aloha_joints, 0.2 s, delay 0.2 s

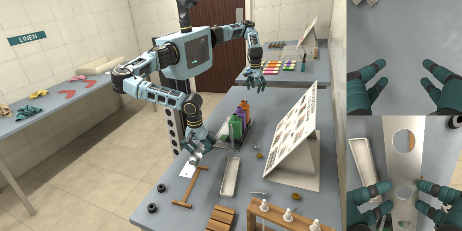R joints 90 82 -109 106 -95 72 5, 408 -407 123, 0 1 -100, -94 -33 0, 34, tips 19 -25 110, 19 25 110, -19 25 110, -19 -25 110. L joints 88 84 -114 138 -110 73 -143, 309 278 121, 0 0 -100, -94 34 0, 61, tips 19 39 131, 19 -39 131, -19 -38 131, -19 38 131. Torso joints 763. Base. Camera 911 -934 686, -68 57 -46, 70 69 -17
[1.543, 1.462, -1.986, 2.400, -1.911, 1.275, -2.494, 0.55, 0.019, 0.039, 0.131, 0.019, -0.039, 0.131, -0.019, -0.038, 0.131, -0.019, 0.038, 0.131, 1.571, 1.433, -1.904, 1.853, -1.658, 1.249, 0.095, 0.30, 0.019, -0.025, 0.110, 0.019, 0.025, 0.110, -0.019, 0.025, 0.110, -0.019, -0.025, 0.110, 0.763, 0.000, 0.000, 0.000]

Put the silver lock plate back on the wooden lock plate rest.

[1.545, 1.464, -1.985, 2.402, -1.909, 1.278, -2.495, 0.55, 0.019, 0.039, 0.131, 0.019, -0.039, 0.131, -0.019, -0.038, 0.131, -0.019, 0.039, 0.131, 1.481, 1.345, -2.061, 1.520, -1.563, 0.991, -0.171, 0.17, 0.019, -0.018, 0.106, 0.019, 0.015, 0.105, -0.019, 0.015, 0.105, -0.019, -0.015, 0.106, 0.762, 0.000, 0.000, 0.000]
